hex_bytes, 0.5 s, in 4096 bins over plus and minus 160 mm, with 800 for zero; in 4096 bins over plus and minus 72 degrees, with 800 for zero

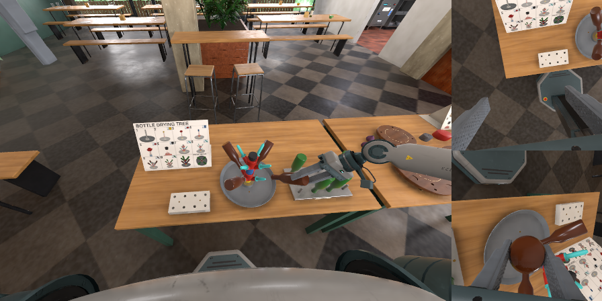R 299 552 302, -60 80 7, -79 -61 10, 52. L -385 95 291, 0 100 0, 100 0 7, 128. Base. Camera 819, 0 77 64, 100 0 0

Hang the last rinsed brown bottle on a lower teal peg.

8238188747F18057D8B2F800800800800800800000800800800
